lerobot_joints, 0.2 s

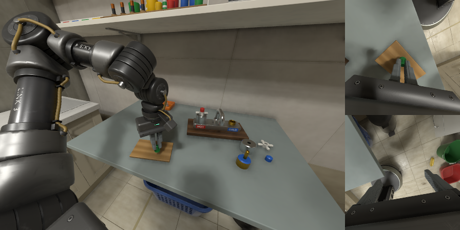R joints -14 141 31 118 -68 46 148, 400 -376 118, 0 0 -100, 0 -100 0, 110. L joints 146 40 -115 135 -69 38 60, 368 257 62, 0 0 -100, -84 54 0, 10. Torso joints 465. Base. Head 31 29. Camera 128 46 367, 75 44 -49, 51 -86 0
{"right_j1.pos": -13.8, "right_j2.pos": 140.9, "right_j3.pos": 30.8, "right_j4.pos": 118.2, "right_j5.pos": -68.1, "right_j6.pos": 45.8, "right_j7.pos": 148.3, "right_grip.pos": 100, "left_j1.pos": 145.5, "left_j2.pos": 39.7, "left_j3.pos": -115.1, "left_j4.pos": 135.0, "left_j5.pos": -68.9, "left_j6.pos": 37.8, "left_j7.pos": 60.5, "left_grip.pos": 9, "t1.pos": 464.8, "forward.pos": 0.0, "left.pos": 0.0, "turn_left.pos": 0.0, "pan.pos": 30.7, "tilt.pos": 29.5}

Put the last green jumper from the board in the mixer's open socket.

{"right_j1.pos": -14.1, "right_j2.pos": 140.9, "right_j3.pos": 30.6, "right_j4.pos": 117.9, "right_j5.pos": -68.1, "right_j6.pos": 45.6, "right_j7.pos": 148.0, "right_grip.pos": 100, "left_j1.pos": 145.3, "left_j2.pos": 39.3, "left_j3.pos": -115.2, "left_j4.pos": 134.6, "left_j5.pos": -68.9, "left_j6.pos": 37.8, "left_j7.pos": 60.4, "left_grip.pos": 0, "t1.pos": 464.8, "forward.pos": 5.1, "left.pos": -0.1, "turn_left.pos": -1.4, "pan.pos": 30.7, "tilt.pos": 29.5}
